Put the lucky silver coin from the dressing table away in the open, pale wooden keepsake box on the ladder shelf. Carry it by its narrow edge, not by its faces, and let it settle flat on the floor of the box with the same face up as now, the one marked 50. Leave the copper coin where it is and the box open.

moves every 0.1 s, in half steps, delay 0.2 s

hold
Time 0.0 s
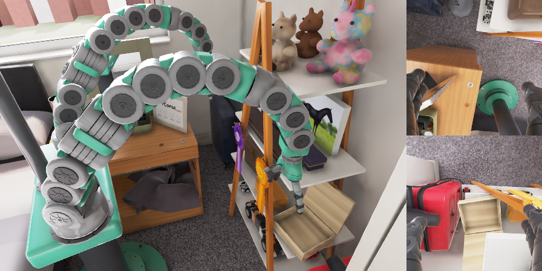C536 R555668396500600500465500594126t500425646i512574647m488574647e504561392 L491653556500600500535500406126t500575645i512426647m488426647e443553529

hold
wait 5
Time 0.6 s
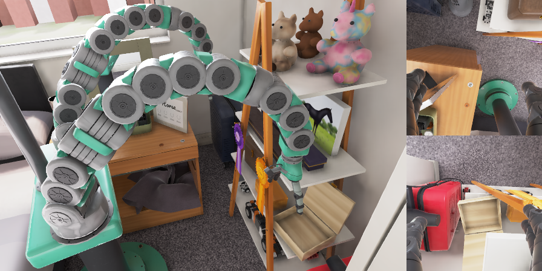C536 R555668396500600500465500594126t500425646i512574647m488574647e504561392 L491653556500600500535500406126t500575645i512426647m488426647e443553529

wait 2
R496500498
R480500495t500506500i500494500m500494500
R460502491t500512500i500489500m500489500
R437506492500498500500i500489500m500489500
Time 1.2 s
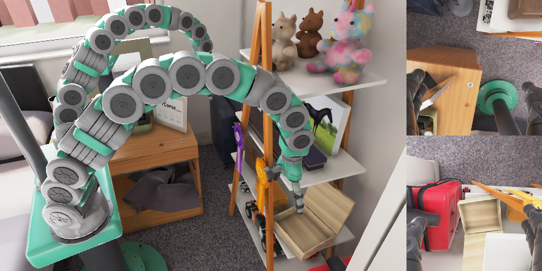C536 R555668396500600500465500594126t500425646i512574647m488574647e503561392 L491653556500600500535500406126t500575645i512426647m488426647e443553529

R423508498500496500500t500510499i500490499m500490499
R412516515499492502500t500507500i500489500m500489500
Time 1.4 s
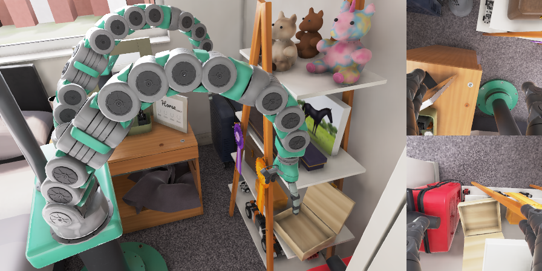C536 R551668395500600500465500594120t500431646i512568647m488568647e501559392 L491653556500600500535500406126t500575645i512426647m488426647e443553529

R413522538499490502500t500506500i500489500m500489500
R417526555499488502500t500505500i500488500m500488500
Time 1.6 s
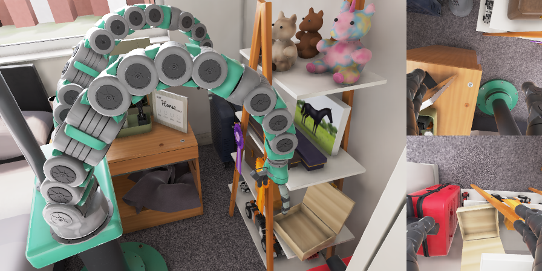C536 R542669394501600501464500593107t500437646i512561647m488561647e495556392 L491653556500600500535500406126t500575645i512426647m488426647e443553529

R425530568499488502500t500506500i500489499m500489499
R435526579499488502500t500507500i500489495m500489495
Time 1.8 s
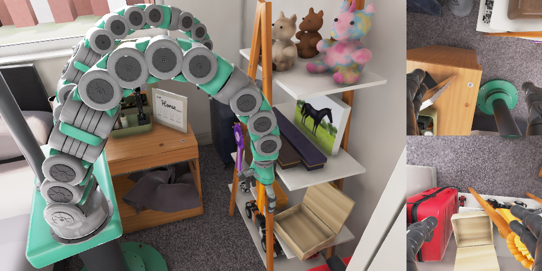C536 R533672398501600500461500592096t500441646i512555647m488555647e490554396 L491653556500600500535500406126t500575645i512426647m488426647e443553529

R443524586501486503500t500508500i500488489m500488489
R450524589502486501500t500509499i500487485m500487485e471512573
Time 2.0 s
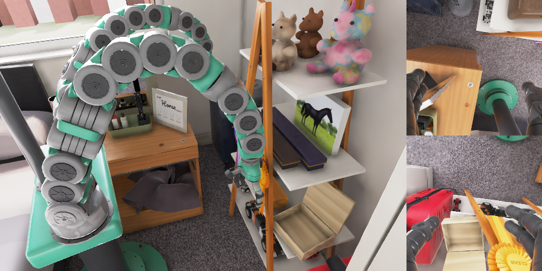C536 R525675405501600500456500590086t500444646i512548647m488548647e486555402 L491653556500600500535500406126t500575645i512426647m488426647e443553529

R451524592502488501500t500509496i500489488m500489488
R453522593500488500500t500509492i500489493m500489493
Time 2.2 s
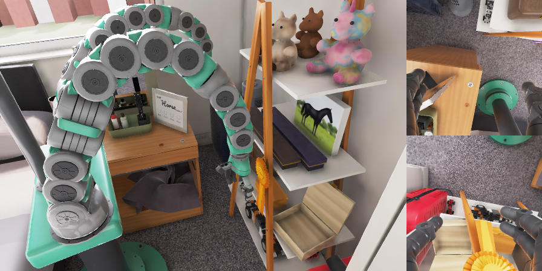C536 R518678414500600500452500588074t500449646i512540642m488540642e482556409 L491653556500600500535500406126t500575645i512426647m488426647e443553529

R454522593502488501500t500509489i500492498m500492498
R458520595502490501500t500512487i500496500m500496500
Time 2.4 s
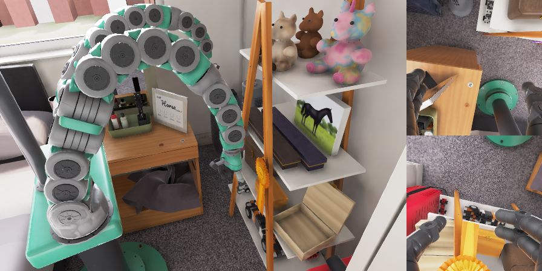C536 R513680424501600500448500585060t500455645i512532633m488532633e479557418 L491653556500600500535500406126t500575645i512426647m488426647e443553529

R460520596502490501500t500511491i500497500m500497500
R460520596502488501500t500509495
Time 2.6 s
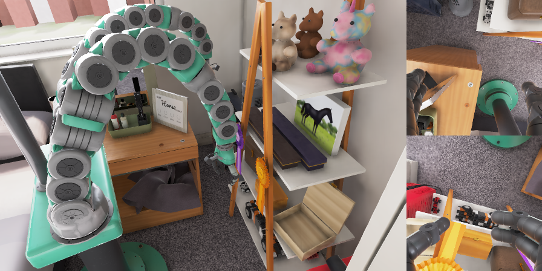C536 R507683434501600500444501583049t500461639i512527631m488527631e475559426 L491653556500600500535500406126t500575645i512426647m488426647e443553529

R458520595502488501500t500506499
R458520595500490500500t500495503i500498499m500498499
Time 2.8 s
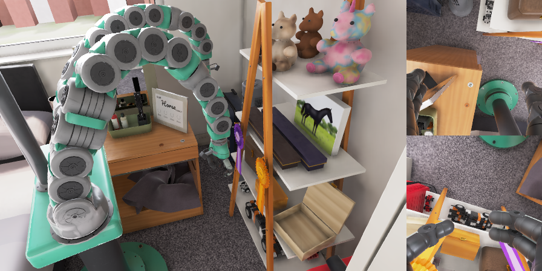C536 R503685445501600500441501581039t500468631i512525631m488525631e472561434 L491653556500600500535500406126t500575645i512426647m488426647e443553529

R460518596500490500500t500503500i500499500m500499500e462524573
R462516597502490501500e462524568
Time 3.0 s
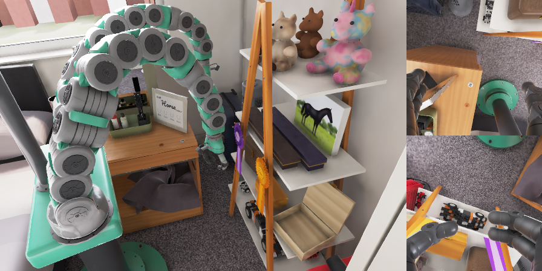C536 R498687456501600500437500578034t500472630i512524631m488524631e468563442 L491653556500600500535500406126t500575645i512426647m488426647e443553529

R463516598502490501500e464526565
R462518597502492501500e466528561
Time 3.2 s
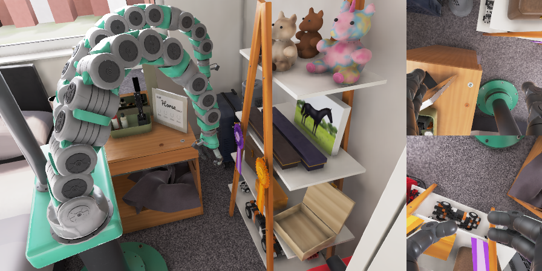C536 R494689466501600499435501576036t500470632i512523630m488523630e463566451 L491653556500600500535500406126t500575645i512426647m488426647e443553529

R460518596502492501500
R461516599502492501500
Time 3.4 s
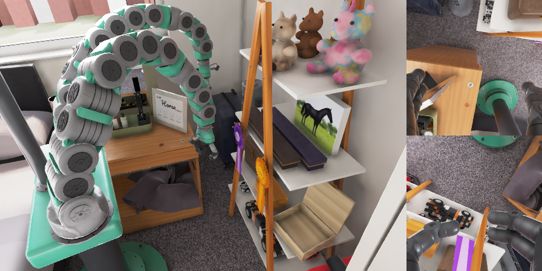C536 R489691477500600499432501573031t500474630i512523631m488523631e459568458 L491653556500600500535500406126t500575645i512426647m488426647e443553529

R460518596502492501500
R462518597504492500500
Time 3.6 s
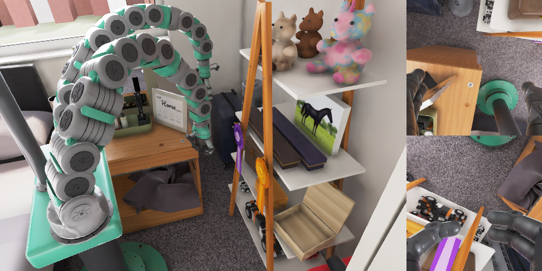C536 R485693487500600499430501571031t500475630i512523631m488523631e455572465 L491653556500600500535500406126t500575645i512426647m488426647e443553529

R459520593504494500500
R460518596502494501500
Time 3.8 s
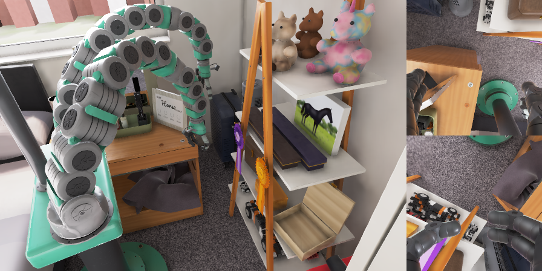C536 R480694498500600499427501569031t500475630i512523631m488523631e451575471 L491653556500600500535500406126t500575645i512426647m488426647e443553529

R458520595502494501500
R458522595
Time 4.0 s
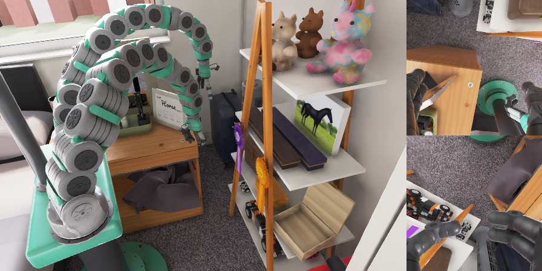C536 R475696508500600499426501567031t500475630i512523631m488523631e448579477 L491653556500600500535500406126t500575645i512426647m488426647e443553529

R457524593504496502500
R457528588
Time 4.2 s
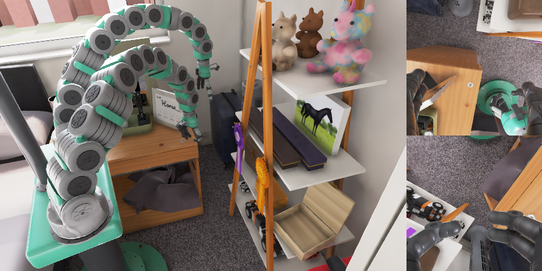C536 R470699518500600498424501565031t500475630i512523631m488523631e446584482 L491653556500600500535500406126t500575645i512426647m488426647e443553529

R459530580
R465532567
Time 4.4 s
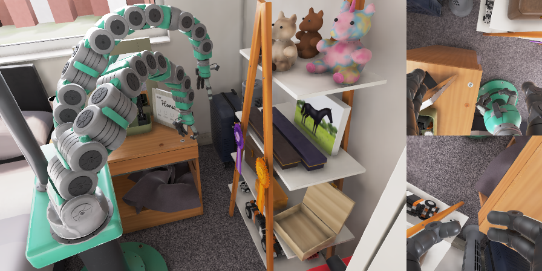C536 R465701528500600499423501564031t500475630i512523631m488523631e445590486 L491653556500600500535500406126t500575645i512426647m488426647e443553529

R473530551
R482530531
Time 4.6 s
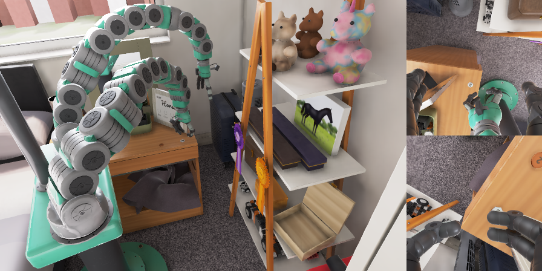C536 R460704537500600498423501564031t500475630i512523631m488523631e444596490 L491653556500600500535500406126t500575645i512426647m488426647e443553529

R492522521
R496514507
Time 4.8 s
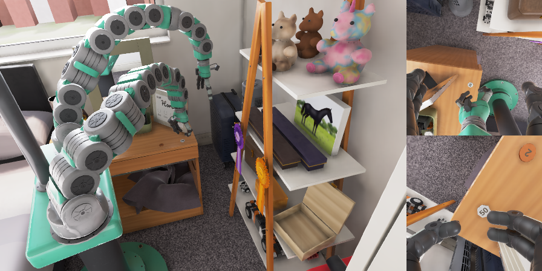C536 R457708543499600499423501564031t500475630i512523631m488523631e444602493 L491653556500600500535500406126t500575645i512426647m488426647e443553529

hold
R503500499
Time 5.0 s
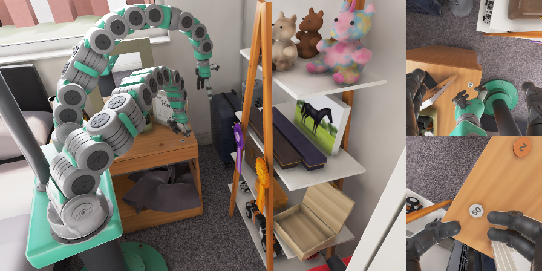C536 R456710545499600499423500564031t500475630i512523631m488523631e444605495 L491653556500600500535500406126t500575645i512426647m488426647e443553529

hold
hold
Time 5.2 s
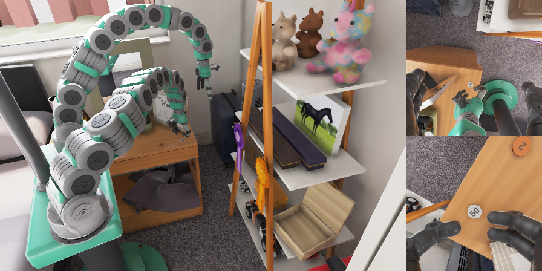C536 R455710546499600500423500564031t500475630i512523631m488523631e444605495 L491653556500600500535500406126t500575645i512426647m488426647e443553529

hold
R499510502
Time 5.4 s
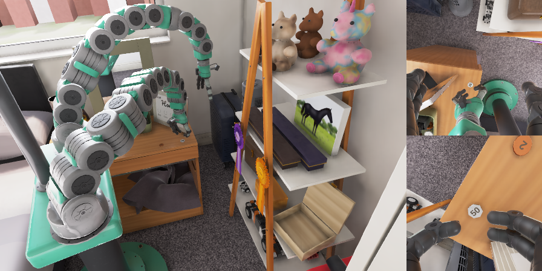C536 R456710546499600500423500564031t500475630i512523631m488523631e444605495 L491653556500600500535500406126t500575645i512426647m488426647e443553529

R499522502
R497528501
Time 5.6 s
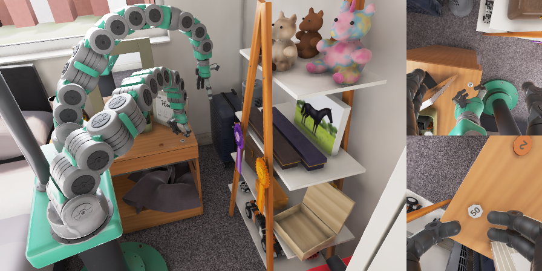C536 R456711546499600500423500564031t500475630i512523631m488523631e444605495 L491653556500600500535500406126t500575645i512426647m488426647e443553529

R499530502
R499530502501500498500
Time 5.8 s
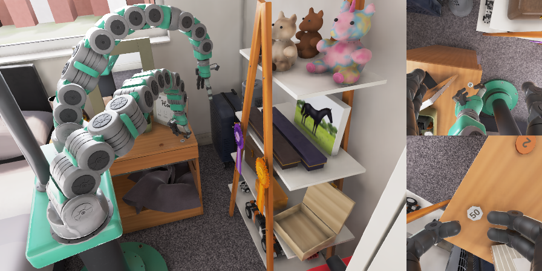C536 R455714546499600500423500564031t500475630i512523631m488523631e444607495 L491653556500600500535500406126t500575645i512426647m488426647e443553529

R500528500
R498522499
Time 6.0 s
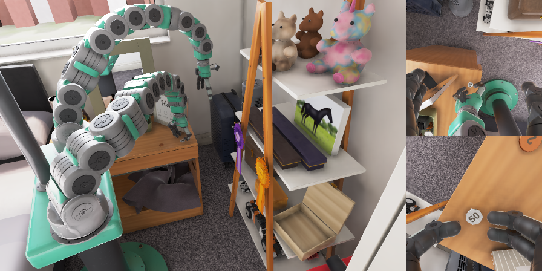C536 R455717546500600500423500564031t500475630i512523631m488523631e445610496 L491653556500600500535500406126t500575645i512426647m488426647e443553529

R501518498
R500512500
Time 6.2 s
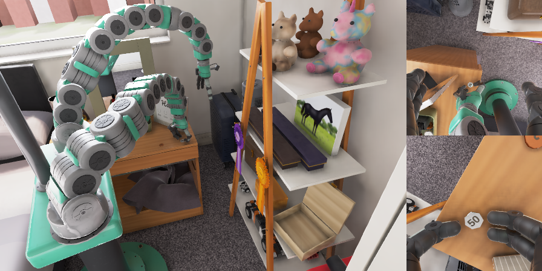C536 R455720546500600500423500564031t500475630i512523631m488523631e445612496 L491653556500600500535500406126t500575645i512426647m488426647e443553529

R500508500
Ri500501500m500501500
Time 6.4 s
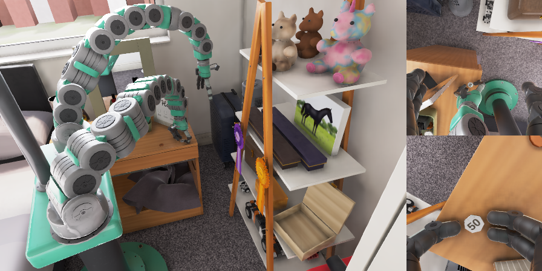C536 R455721546500600500423500564031t500475630i512523630m488523630e445613496 L491653556500600500535500406126t500575645i512426647m488426647e443553529

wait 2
Rt500504501i500496501m500496501
R500502500
hold
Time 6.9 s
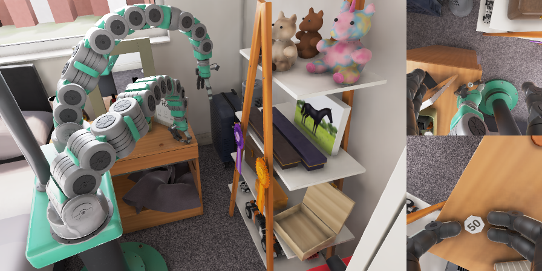C536 R455722546500600500423500564030t500476629i512523630m488523630e445614496 L491653556500600500535500406126t500575645i512426647m488426647e443553529

R500502500t500504500i500495500m500495500
Ri500495500m500495500
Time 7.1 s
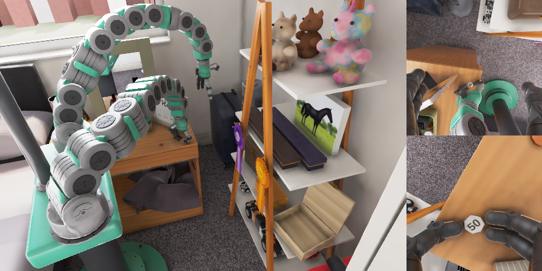C536 R455721546500600500423500564024t500478630i512520631m488520631e445614496 L491653556500600500535500406126t500575645i512426647m488426647e443553529

R498500499t500503500i500495500m500495500
Rt500500499i500495500m500498500
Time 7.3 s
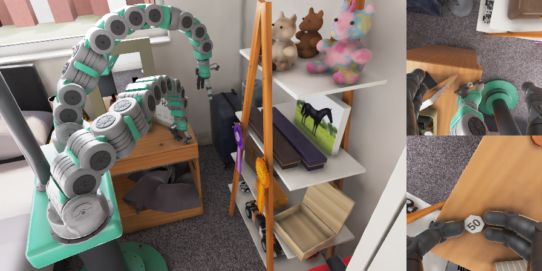C536 R455721546500600500423500564021t500480630i512518631m488518631e445614496 L491653556500600500535500406126t500575645i512426647m488426647e443553529

R500502500i500499499m500499499
Rt500502498i500498498m500498498
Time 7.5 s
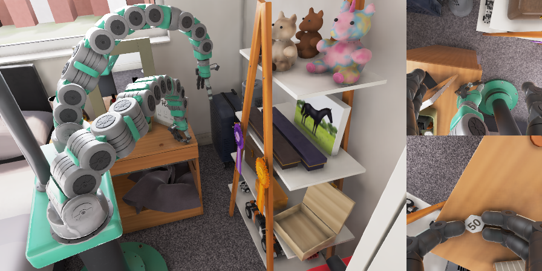C536 R455721546500600500423500564019t500481630i512516631m488517631e445614496 L491653556500600500535500406126t500575645i512426647m488426647e443553529

hold
R500500500t500504499i500498499m500497499
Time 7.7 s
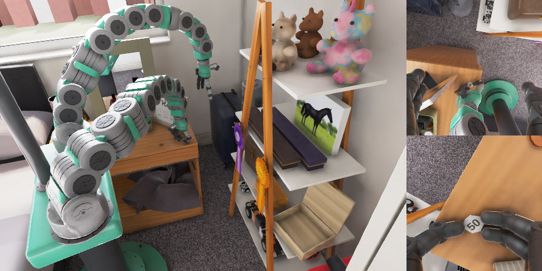C536 R455721546500600500423500564019t500480629i512516631m488516631e445614496 L491653556500600500535500406126t500575645i512426647m488426647e443553529

hold
hold
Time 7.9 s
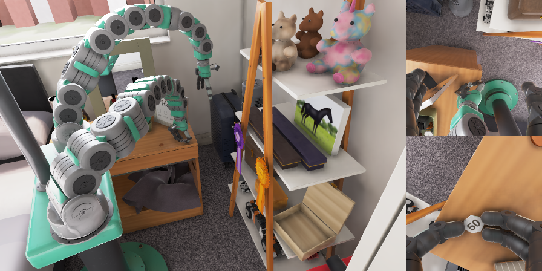C536 R455721546500600500423500564019t500480629i512516630m488516630e445614496 L491653556500600500535500406126t500575645i512426647m488426647e443553529

R500492500i500497499
R500484500
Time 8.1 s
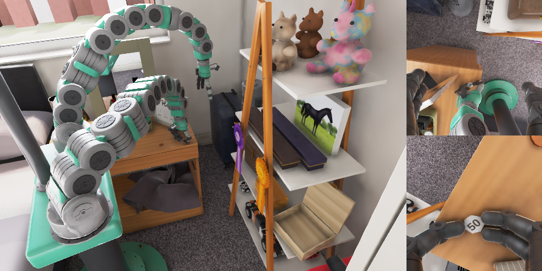C536 R455721546500600500423500564018t500480629i512516630m488516631e445614496 L491653556500600500535500406126t500575645i512426647m488426647e443553529

R500476500
R500470500
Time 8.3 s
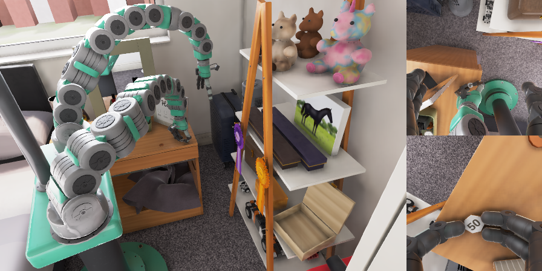C536 R455720546500600500423500564018t500480630i512516630m488516631e445613496 L491653556500600500535500406126t500575645i512426647m488426647e443553529

R500462500
R500460500
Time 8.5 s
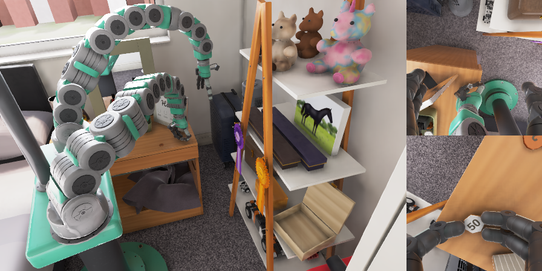C536 R455717546500600500423500564018t500480630i512516631m488516631e445611496 L491653556500600500535500406126t500575645i512426647m488426647e443553529

R500472500
R500490500
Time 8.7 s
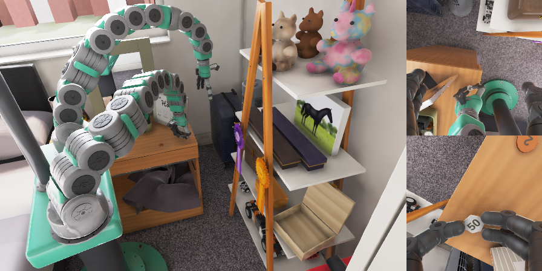C536 R455713546500600500423500564018t500480630i512516631m488516631e444608495 L491653556500600500535500406126t500575645i512426647m488426647e443553529

hold
hold
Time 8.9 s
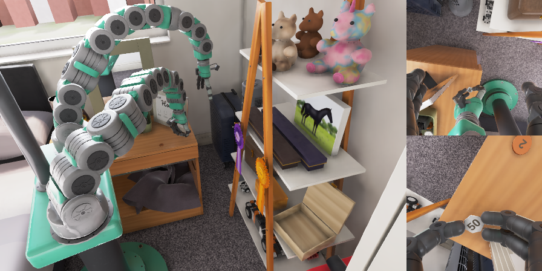C536 R455711546500600500423500564018t500480630i512516631m488516631e444605495 L491653556500600500535500406126t500575645i512426647m488426647e443553529

R506498483
R514494462
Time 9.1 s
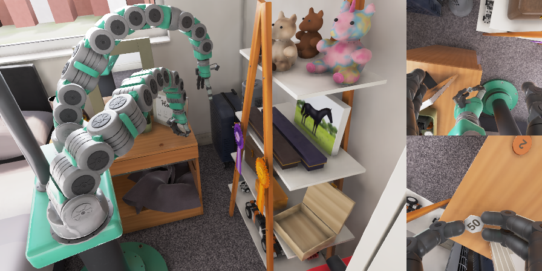C536 R455711546500600500423500564018t500480630i512516631m488516631e444605495 L491653556500600500535500406126t500575645i512426647m488426647e443553529

R522494442
R528494429
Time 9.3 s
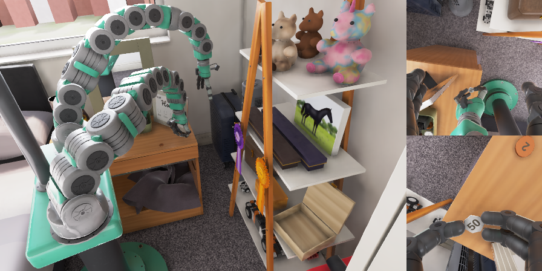C536 R456711543500600500423500564018t500480630i512516631m488516631e444604494 L491653556500600500535500406126t500575645i512426647m488426647e443553529

R535498415
R538500403497500501500
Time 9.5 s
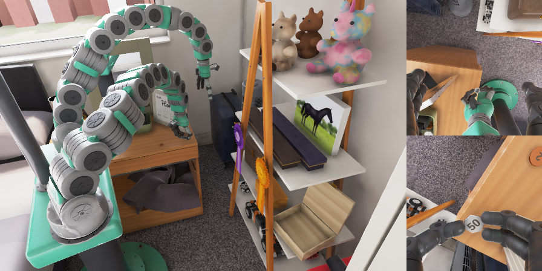C536 R459710537500600501423500564018t500480630i512516631m488516631e443601491 L491653556500600500535500406126t500575645i512426647m488426647e443553529

R541500398
R541504398
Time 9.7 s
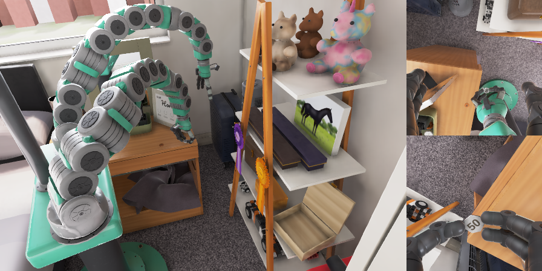C536 R463710527500600501423499564018t500480630i512516630m488516631e443596487 L491653556500600500535500406126t500575645i512426647m488426647e443553529

R541506398
R542506400498502499500
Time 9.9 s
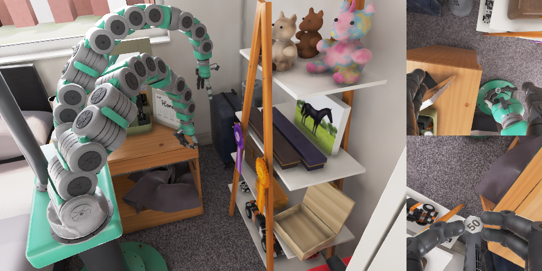C536 R468710516500600501423499564018t500480630i512515630m488516631e444592483 L491653556500600500535500406126t500575645i512426647m488426647e443553529

R542506400
R546508402
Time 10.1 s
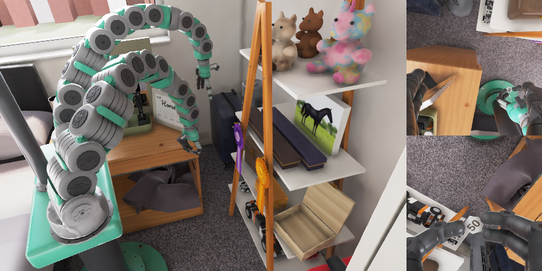C536 R472711504499600501423499564018t500480630i512515630m488516631e447590479 L491653556500600500535500406126t500575645i512426647m488426647e443553529

R546510402
R546510400
